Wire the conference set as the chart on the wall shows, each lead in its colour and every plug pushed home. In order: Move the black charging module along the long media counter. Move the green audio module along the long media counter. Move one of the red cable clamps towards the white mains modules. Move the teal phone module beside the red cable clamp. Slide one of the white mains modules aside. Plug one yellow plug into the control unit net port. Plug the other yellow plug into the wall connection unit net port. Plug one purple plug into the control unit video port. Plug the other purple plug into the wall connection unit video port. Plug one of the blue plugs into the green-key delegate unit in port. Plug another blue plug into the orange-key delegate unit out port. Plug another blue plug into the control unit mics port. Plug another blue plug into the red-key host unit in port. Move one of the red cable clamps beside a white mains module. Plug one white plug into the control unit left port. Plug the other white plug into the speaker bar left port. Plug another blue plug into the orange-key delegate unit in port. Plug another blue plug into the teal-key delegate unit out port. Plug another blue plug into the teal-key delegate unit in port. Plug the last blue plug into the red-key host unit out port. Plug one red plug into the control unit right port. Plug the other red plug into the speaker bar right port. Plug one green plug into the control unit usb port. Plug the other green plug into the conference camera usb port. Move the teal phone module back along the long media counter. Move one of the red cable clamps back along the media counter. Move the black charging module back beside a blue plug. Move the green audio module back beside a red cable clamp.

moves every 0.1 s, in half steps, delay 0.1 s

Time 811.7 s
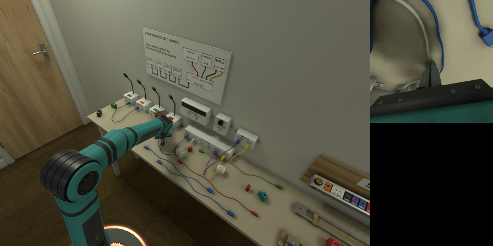C541 R477717461490593536404500472002

R500484487500516500500
R502486482500526500500
R502490475500534500500
R502494469500536500500
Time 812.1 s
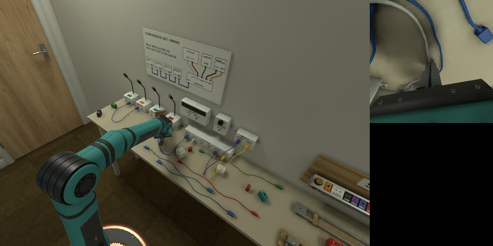C541 R477715460493593537402500481002

R500494460500534500500
R497494451500528500500
R496498442500522500500
R495498437501518498500
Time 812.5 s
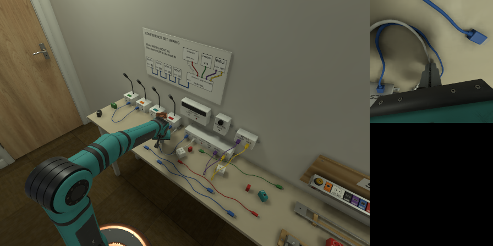C541 R477715454499593537400499498002

R496498442501516498500
R497498451500512500500
R497498463500508500500
R498498474500506500500
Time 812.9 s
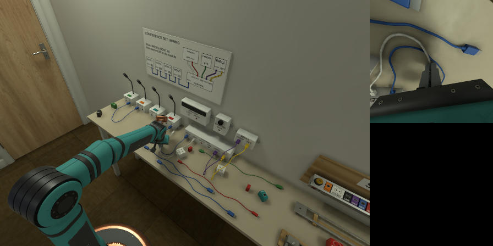C541 R477715446502593538400500506002

R499498483
R499498489
R500498494
hold
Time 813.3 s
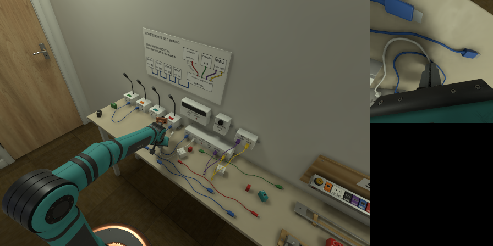C541 R477715444503593538400500508002

hold
hold
hold
R499498497500500500515
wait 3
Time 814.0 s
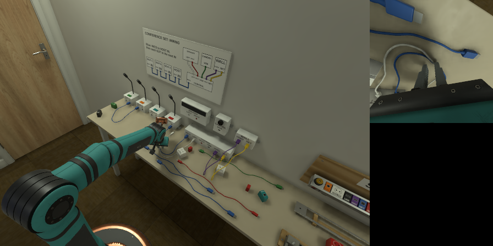C541 R477715443503593537400500508017

R501488498
R501470496502502501500
R508452507506506500500
R519440527515512499500
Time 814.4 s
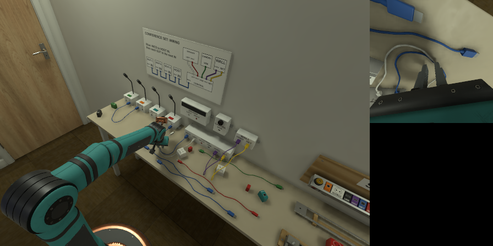C541 R477713443503593538400500509017

R530444556527520496500
R542456583535526495500
R548470600540530492500
R553480608542532488500
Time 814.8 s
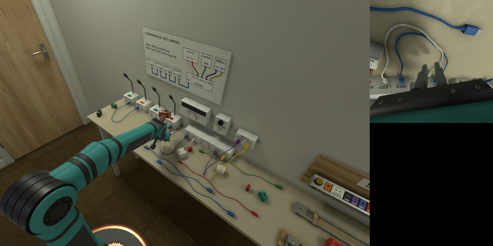C541 R481706452509587548402500519017

R552484605542532488510
R549488596538530487500
R538494577531524489500
R526504555522516490500
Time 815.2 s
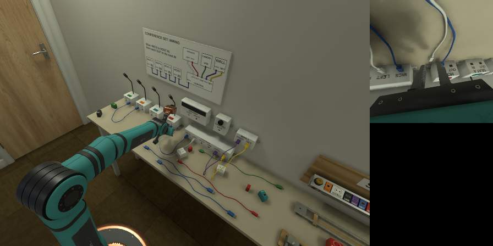C541 R489704467523575562406500535027

R515508532514510494500
R508510515
R504506506
R503502503503502499500
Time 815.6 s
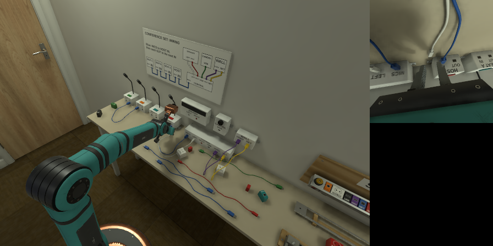C541 R492705473529569566408500540027

R502500501
hold
hold
hold
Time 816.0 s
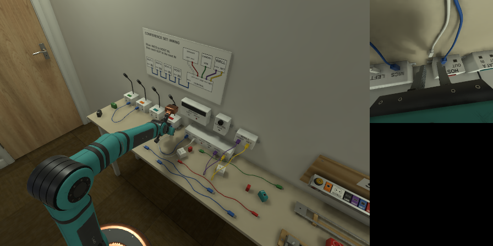C541 R492706474529569566409500541027

R501498498500504500496
R500498500500510500500
R499500502500520500500
R497500503500528500500
R496502505503538499500
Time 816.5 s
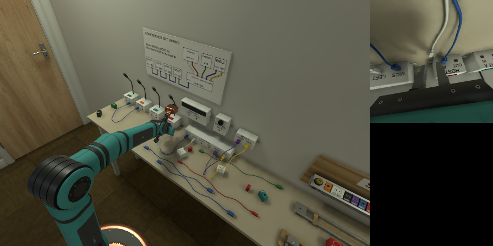C541 R492706474532569565410500544023

R498504506503544499500
R500508506503544499500
R502512507503542499500
R503522505501532498500
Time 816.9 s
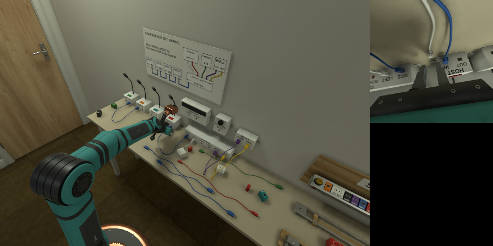C541 R492707475545569558421500561023

R504532506501522498500
R504536506
R505532504
R502522501
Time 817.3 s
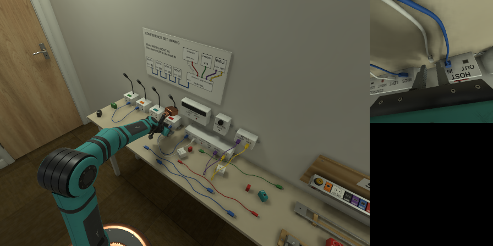C541 R493712476553568551431500572023

R503514499
R501506498
hold
hold
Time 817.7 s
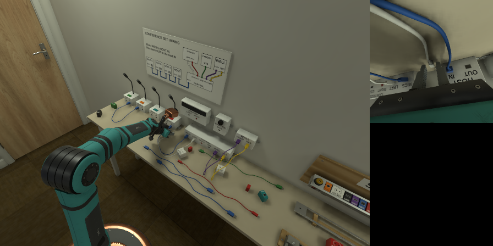C541 R493715477553568551431500573023

R499498497500500500476
hold
hold
hold
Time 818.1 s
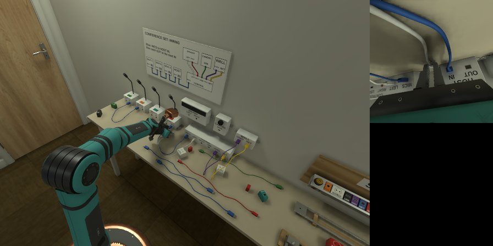C541 R493715477553568550431500573011

R501494498
R501482498
R501464498
R504438495502498501500
R507416490502496501500
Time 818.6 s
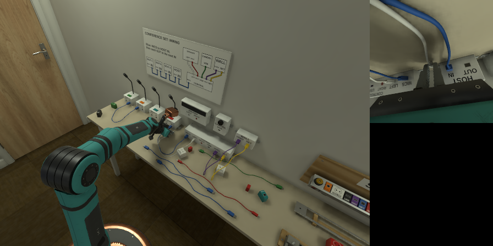C541 R493713477553568550431500573011

R519394481500492500500
R529382469500490500500
R538376462500486500500
R543374457500486500500
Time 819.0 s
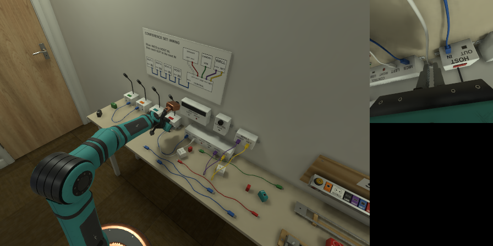C541 R496698474551568552428500570011

R546376456501484498500
R548382461503484499500
R554412477503486499500
R553442498502488501500
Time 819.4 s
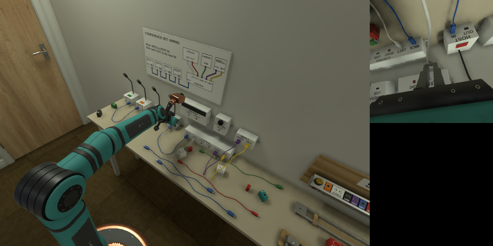C541 R503680468547568557423500564011

R546476513
R532494517
R517500512
R508500507501500498500
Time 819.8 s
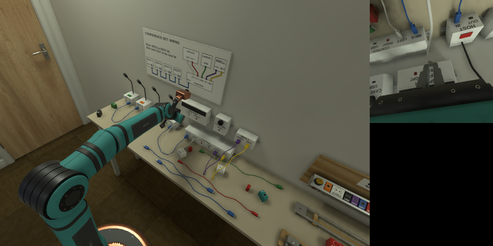C541 R509676470544568559420499560011

hold
hold
R500500500
hold
hold
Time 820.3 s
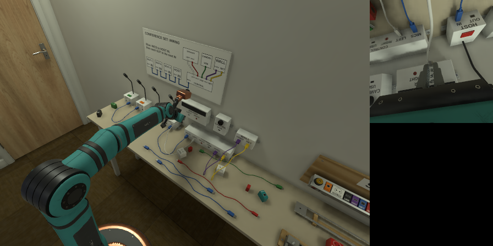C541 R510676471545568559420500560011

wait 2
R503496499
R506496502
R510494503
R511494506499500502500
R511494506
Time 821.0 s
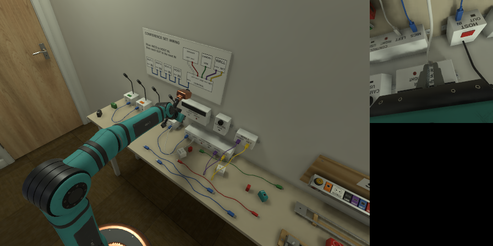C541 R511676471544568559420500560011

R513494506
R513494506
R513492506500498500500
R513494506
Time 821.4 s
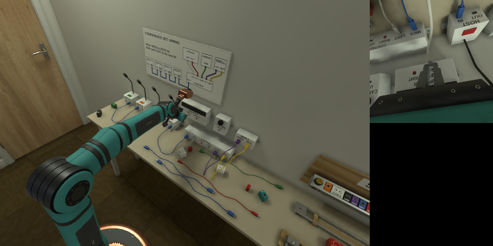C541 R513676472544568558420500560011

R510494507
R510496507
R510496509
R510496509
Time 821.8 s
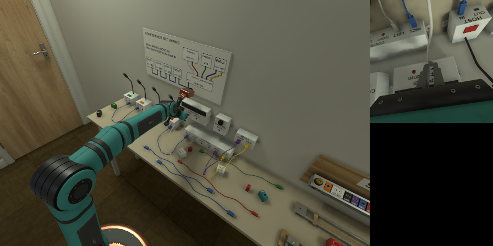C541 R514675474543569559420500560011

R510496509
R510496509
R511498512
R511498512
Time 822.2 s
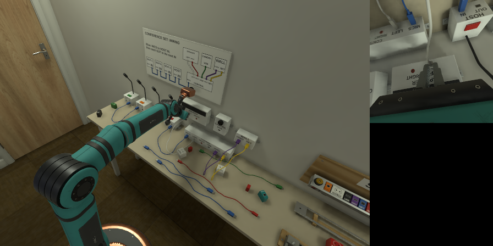C541 R516675475543569559420500560011

R510498514
R511498512
R512500514
R512500514
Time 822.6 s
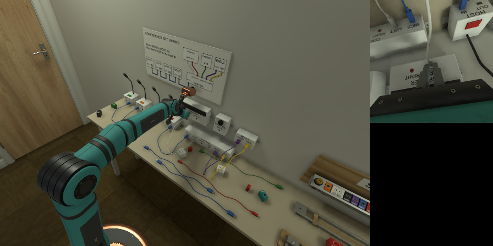C541 R517675477543569558420500560011

hold
R506498506
R503498503
R501498503
hold
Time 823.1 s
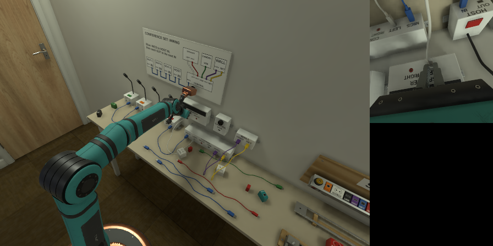C541 R517675478543569558420500560011

hold
R499496497500500500500
hold
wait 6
R499496497500500500515
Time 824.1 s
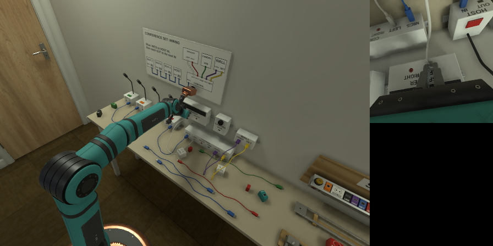C541 R517675478543569558420500560011

hold
hold
R496492492
R490482484503500499500
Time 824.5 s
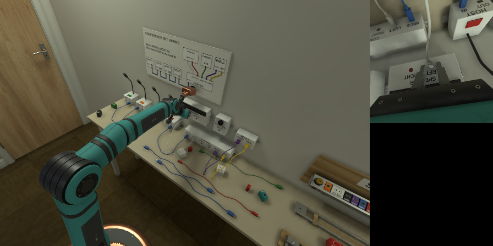C541 R517675478543569558420500560026

R474470471503492499500
R453460456503482499500
R437464448500470500500
R428476449500460500500
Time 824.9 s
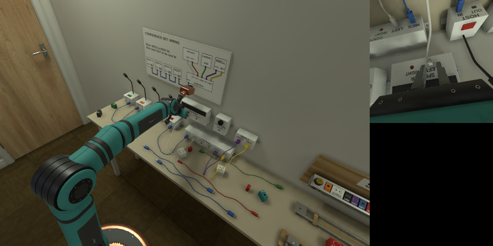C541 R513671474541569560417500556026

R426494455500454500500
R427508460500450500509
R426516461500448500500
R428524462500448500500
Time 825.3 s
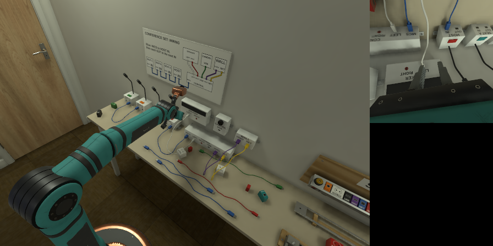C541 R502670467526569568407501535035

R428528462502446501500
R428532462502446501500
R426534461502446501500
R426538461500448500500
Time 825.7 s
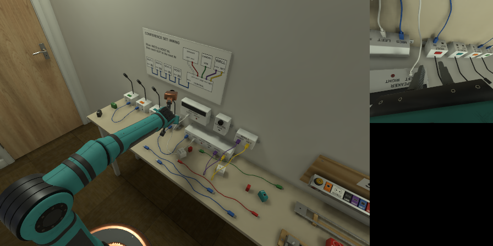C541 R491675461507568573400501509035

R427542460500448500500
R427544460499446502500
R428546458499446502500
R428548458499446502500
